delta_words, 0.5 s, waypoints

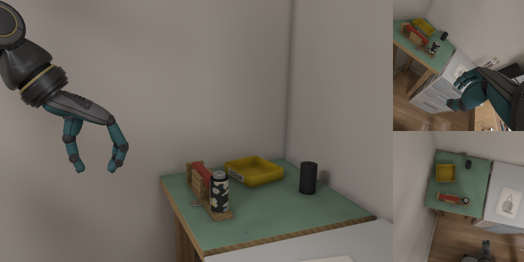R -151 192 500, 0 100 0, 99 0 13, 32, tips 13 17 104, 20 62 105, 5 62 105. Base. Camera 388, -1 28 96, 100 2 0

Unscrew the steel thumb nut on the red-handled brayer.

R right 1 tipaway 0 close 1t500500500i500499500m500500500 B581540542
